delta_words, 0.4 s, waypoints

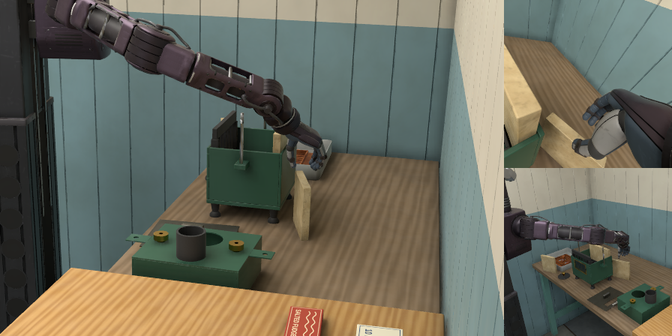R 129 517 1685, -3 97 25, 97 -3 24, 31, tips 13 18 104, 17 61 105, 4 60 105, -10 61 102, -23 63 91. Base. Camera 683, 1 30 95, 100 -3 0

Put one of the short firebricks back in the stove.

R right 1 down 53 tipaway 0 close 1t500500500i500500500m500500500l500500500 B500500500
